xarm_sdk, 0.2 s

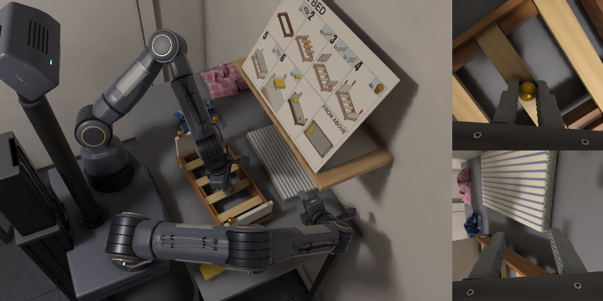R 590 -220 859, 12 82 -56, 13 -58 -81, 50. L 399 -67 828, 22 -13 -97, -54 -84 0, 18. Base. Camera 96 -719 2019, 24 54 -81, 92 -40 1
right.set_servo_cartesian([590.1, -220.2, 858.8, -125.0, -10.0, -1.1])
right.set_gripper_position(383)
left.set_servo_cartesian([399.3, -66.6, 827.9, -179.8, -14.7, -32.7])
left.set_gripper_position(143)
base.move(0.0, 0.0, 0.0)

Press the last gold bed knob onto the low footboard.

right.set_servo_cartesian([589.9, -220.2, 858.9, -125.0, -10.0, -1.1])
left.set_servo_cartesian([399.4, -67.1, 848.8, -179.8, -14.8, -32.7])
left.set_gripper_position(4)
